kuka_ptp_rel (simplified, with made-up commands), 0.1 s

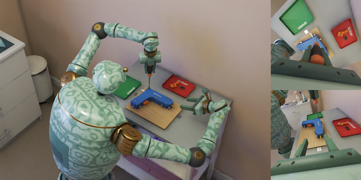R joints 83 46 -52 81 -80 105 -104, 565 -165 123, -24 88 -41, 96 27 -1, 56. L joints 142 24 -102 92 -96 111 -93, 527 89 196, 0 0 -100, 85 -53 0, 31. Torso joints 149. Base. Camera -444 -1041 1514, 43 56 -70, 79 -61 0

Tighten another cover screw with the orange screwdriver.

L: PTP_REL {A1 0.09, A2 0.02, A3 -0.17, A4 -0.07, A5 0.47, A6 -0.11, A7 -12.49}
L: GRIP(0.0)
